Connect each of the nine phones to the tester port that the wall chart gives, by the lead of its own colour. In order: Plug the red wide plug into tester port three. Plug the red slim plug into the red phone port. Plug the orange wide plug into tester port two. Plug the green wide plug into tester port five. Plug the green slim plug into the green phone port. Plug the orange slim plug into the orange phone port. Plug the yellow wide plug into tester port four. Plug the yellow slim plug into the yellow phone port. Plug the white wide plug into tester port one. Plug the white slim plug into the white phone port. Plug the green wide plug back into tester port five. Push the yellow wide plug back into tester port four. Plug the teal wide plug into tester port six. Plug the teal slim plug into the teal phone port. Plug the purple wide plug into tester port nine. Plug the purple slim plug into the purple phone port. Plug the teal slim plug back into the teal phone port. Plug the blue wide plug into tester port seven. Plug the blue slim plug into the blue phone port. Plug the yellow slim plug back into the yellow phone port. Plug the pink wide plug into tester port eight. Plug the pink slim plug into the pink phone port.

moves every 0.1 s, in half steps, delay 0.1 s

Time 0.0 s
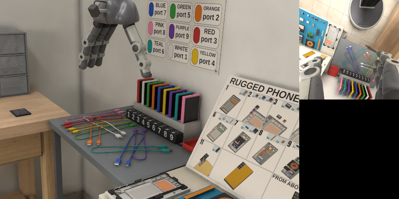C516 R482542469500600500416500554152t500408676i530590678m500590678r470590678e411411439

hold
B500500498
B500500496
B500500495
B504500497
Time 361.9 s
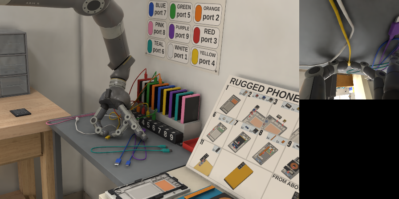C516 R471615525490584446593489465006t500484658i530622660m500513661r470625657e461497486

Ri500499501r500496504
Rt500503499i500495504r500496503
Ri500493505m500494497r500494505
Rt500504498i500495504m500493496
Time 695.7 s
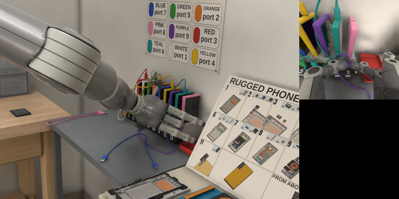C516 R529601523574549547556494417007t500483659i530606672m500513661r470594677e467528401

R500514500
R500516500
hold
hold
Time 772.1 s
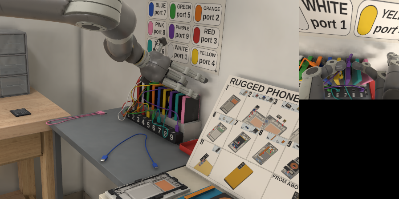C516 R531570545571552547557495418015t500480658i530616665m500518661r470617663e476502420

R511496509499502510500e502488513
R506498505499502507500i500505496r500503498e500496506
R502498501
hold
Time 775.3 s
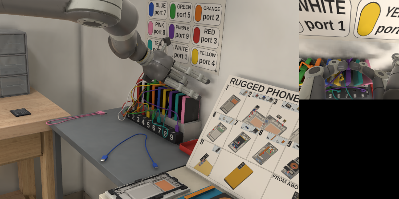C516 R532571546569556545556497417002t500485658i530621660m500510659r470621660e477500422

hold
hold
R500518500
R500520500i500501499
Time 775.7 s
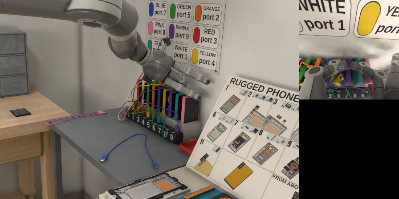C516 R532571546569556545556497417002t500485658i530622659m500510659r470620661e477500422

R502516501
hold
R502516501
Ri500499501
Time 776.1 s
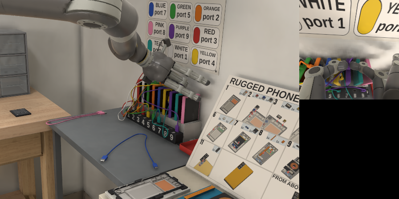C516 R532572546569556545556497417002t500485658i530623658m500511659r470620661e477501422

hold
hold
R500518500i500500499
R500520500i500500499
Ri500499500
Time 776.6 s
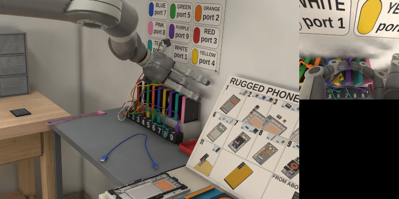C516 R532572546569556545556497417002t500485657i530622659m500511659r470620661e477501422

R500520503i500499501r500502498
Rt500501500m500499500
Ri500498502m500498500r500501499
Ri500495504r500501499
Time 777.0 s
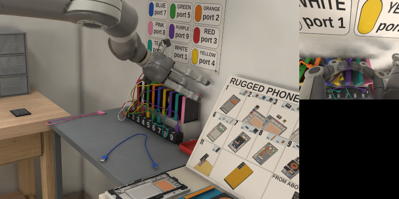C516 R532572546569556545556497417002t500485657i530621660m500511659r470619662e477501422

R500516500i500496503r500503497
R500508500t500499500i500501500m500501501r500505496
R502502501t500496501i500506496m500505502r500505496
Rt500495501i500507495m500506502r500505496
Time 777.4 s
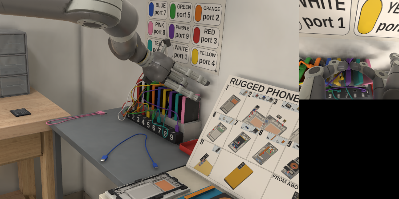C516 R532572546569556545556497417002t500485657i530618662m500511659r470618663e477500422

R500502500t500495501m500506501r500505496
Rm500505500
R494494498t500499500m500502500
R485488490r500503497e502500486
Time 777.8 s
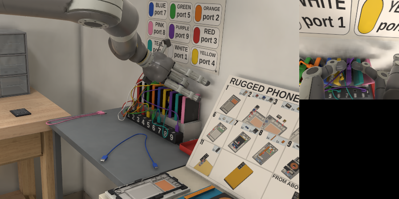C516 R532572546569556545556498417014t500480658i530624657m500518660r470622659e477500422

R473482485m500499500e501494477
R463478482499498502500e498486477
R456478481499498504500
R446482480499498504500
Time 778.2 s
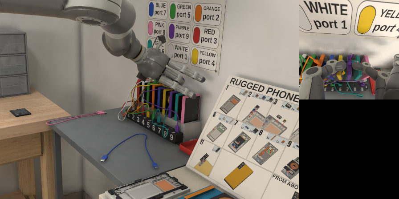C516 R527569544569556546557497418014t500480658i530625657m500518660r470622659e476498418

R440476480499498504500
R439478479499498507500e495476475
R445480481498498506500e496478480
R456486483498498506500e496482483
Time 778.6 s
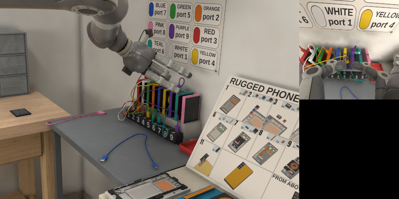C516 R514564539566559547558499419014t500480658i530625657m500518660r470622659e475493413

R469492490
hold
R498500499
hold
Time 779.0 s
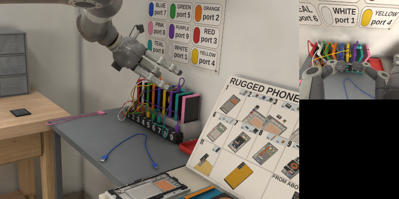C516 R507562536564561547559500419014t500480658i530625657m500518660r470622659e475491410

R500500500
R502500504499504504500m500499500r500502498
R505498510497512513500t500504498i500496503m500493497r500500499
R508496515496522520500t500501499i500500501m500498499r500503497
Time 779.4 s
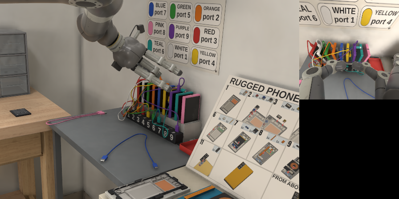C516 R507562536564562546558501418014t500480658i530625657m500518660r470622659e475490411

R510494519495528527500t500505498i500497503m500493497r500501499
R513494522493532533500t500500501i500502498m500500501r500505495e504468569
R515494523493536536500t500503499i500497503m500495498r500502498e503476571
R513500525498536536500t500499501i500502498m500503502r500505496e501484564
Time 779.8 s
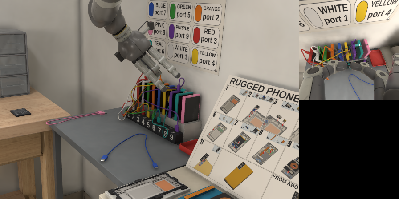C516 R509561540557576531539508408005t500483657i530622659m500512658r470619662e476484423

R515504523505534534500e501498545
R516510519510534532500e502516531
R517514517511534533500r500504496
R516516519513534535500r500503497
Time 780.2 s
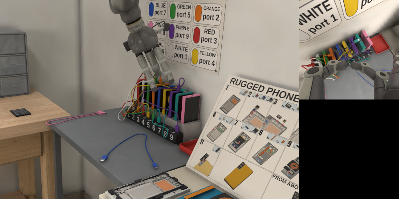C516 R512562544542589520509517402008t500483657i530624657m500514659r470622660e476484434

R516516519514534533500r500503497
R517514517512532532500r500504496
R518514516512532529500e502528523
R514514515512528526500e501530514
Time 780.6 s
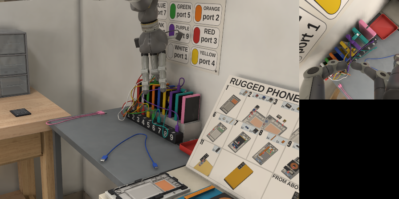C516 R516566549523595520478525406008t500483657i530624657m500515660r470622660e477488440

R509510511509520521500r500505496e499520507
R506504505505512512500e501514508
R503502503502506504500r500503497e500504506
hold
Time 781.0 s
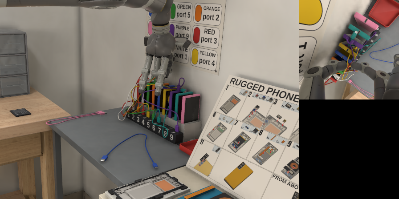C516 R518568551511597523458526413008t500483657i530624657m500515660r470625657e477493443

Rr500499501
hold
R500504500
R502518504
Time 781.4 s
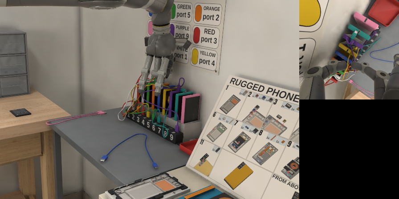C516 R518568551511597523458526413008t500483657i530624657m500515660r470625657e477493443

R502528507
R502526507
R503522505
R503518503
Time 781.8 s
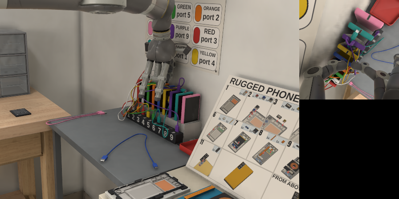C516 R518574553511597523458526413008t500483657i530624657m500515660r470624657e477495444

R500512503
hold
Rm500501501
R500502500
hold
Rt500505500m500496501
